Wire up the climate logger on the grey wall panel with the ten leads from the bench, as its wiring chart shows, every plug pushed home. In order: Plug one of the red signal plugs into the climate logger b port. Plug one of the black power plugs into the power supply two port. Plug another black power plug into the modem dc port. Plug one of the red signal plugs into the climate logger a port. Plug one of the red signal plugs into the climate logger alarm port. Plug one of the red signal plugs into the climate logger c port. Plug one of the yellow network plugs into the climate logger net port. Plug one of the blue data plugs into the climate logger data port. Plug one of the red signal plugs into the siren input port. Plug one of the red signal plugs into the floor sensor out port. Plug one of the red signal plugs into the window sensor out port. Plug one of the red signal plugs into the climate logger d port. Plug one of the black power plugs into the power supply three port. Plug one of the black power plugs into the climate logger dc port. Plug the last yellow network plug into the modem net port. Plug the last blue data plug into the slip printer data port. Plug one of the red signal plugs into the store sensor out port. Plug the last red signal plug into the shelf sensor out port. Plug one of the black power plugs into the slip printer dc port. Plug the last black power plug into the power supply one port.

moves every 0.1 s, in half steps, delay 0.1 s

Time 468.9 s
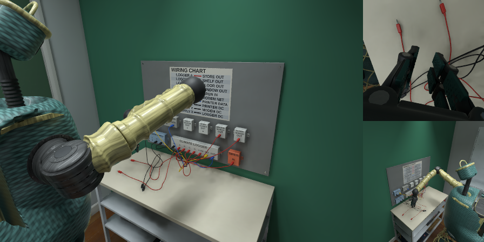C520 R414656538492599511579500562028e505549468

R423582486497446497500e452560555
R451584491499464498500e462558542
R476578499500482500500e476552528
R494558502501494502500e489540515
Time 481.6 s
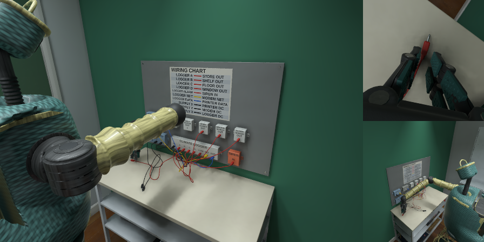C520 R413684572489599504532500595021e489580484

R499524498
R499518498
R500508500
hold
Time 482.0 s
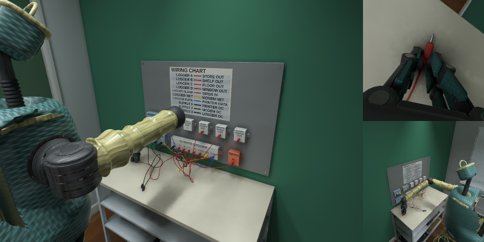C520 R413689572489599504532500595021e488582485

hold
R500504500500500500490
R500502500500500500490
R500502500500500500490
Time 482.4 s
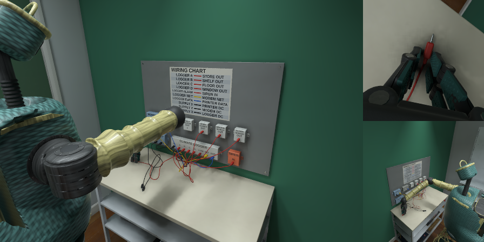C520 R413689572489599503532500595012e488582485

R501502502500500500494
R503502500500500500494e505506496
R502502499500500500494e506506495
R500502500
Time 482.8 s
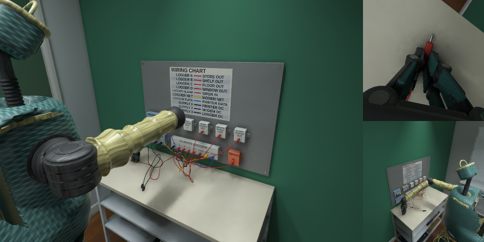C520 R413689572489599504532500595011e488582484

hold
hold
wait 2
R498492501
R498478501
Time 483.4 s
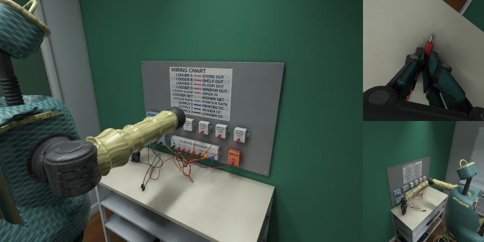C520 R413689572489599503532500595011e488582484

R499450498
R498428494500502500500e515456490
R495418478500510500500e523446484
R492424460500518500500e526442481
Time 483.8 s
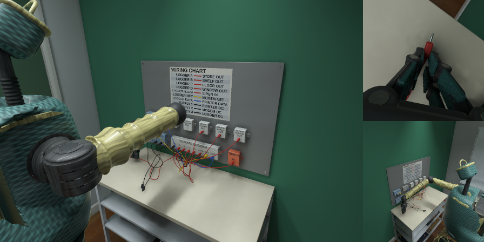C520 R413677571489599504533500594011e491573482

R505434444500532500500e537434469
R525446433498546501500e548432457
R560450437497554503500e559438446
R588442453497558500500e567442436
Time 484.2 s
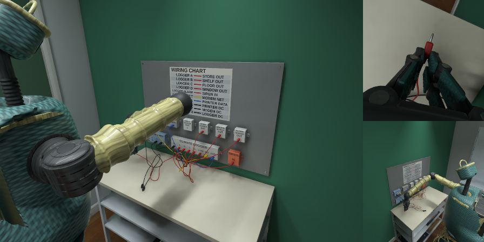C520 R416664559490599508558499582011e501558474

R602438459497562500500e566442429
R606438461497562500500e561442426
R607438463498560501500e557448424
R608438464498562501500e551448424
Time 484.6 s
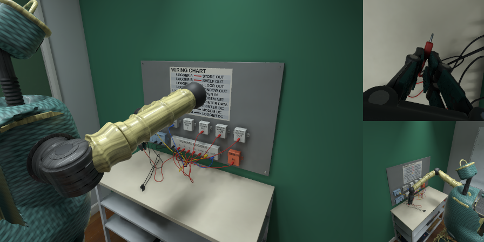C520 R438650550494599511588500548011e515546457

R608440464497562500500e547450422
R607438463499562498500e541452421
R607438463499562498500e537452420
R607438463497560500500e533454421
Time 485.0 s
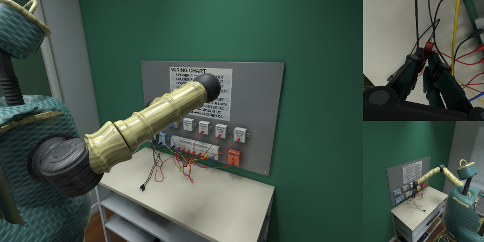C520 R461637542499599512600500504011e525535440

R607438463497560500500e528460422
R607440466499560498500e524464425
R597450479499552498500e518474443
R586464496499542498500e510484465
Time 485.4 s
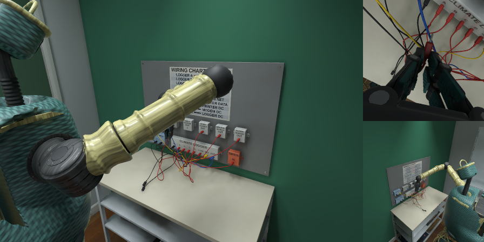C520 R484624534504599511592501461011e531528424

R568488522499526498500e502500496
R549506540499512498500
R531512537
R517508527
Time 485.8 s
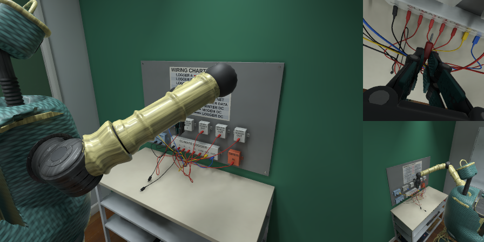C520 R497622539506599509584500446011e530529426

R507502512
hold
R500500500
hold
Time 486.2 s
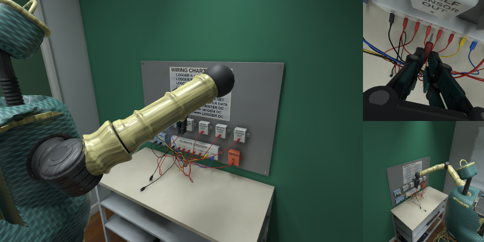C520 R498623542506599510584500446011e530530427

hold
hold
R498498501
R499498511500502500500
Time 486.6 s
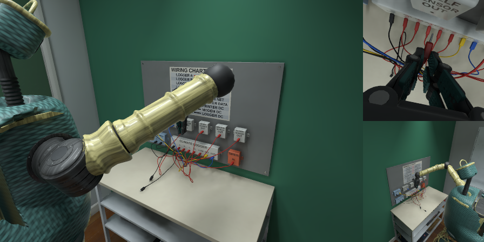C520 R498623542506599509584500446011e530530427

R498496523
R499498527e494510521
R503498526
R508498522
